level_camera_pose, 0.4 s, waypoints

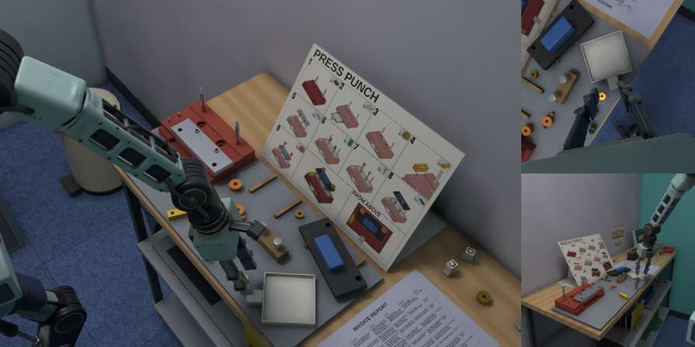R -30 1037 620, 31 95 -2, -9 0 -100, 44. Base. Camera 1117, 0 76 64, 100 0 0
R492759405531595498491500400044 B500500500

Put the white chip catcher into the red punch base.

R494761402531595498494500400045
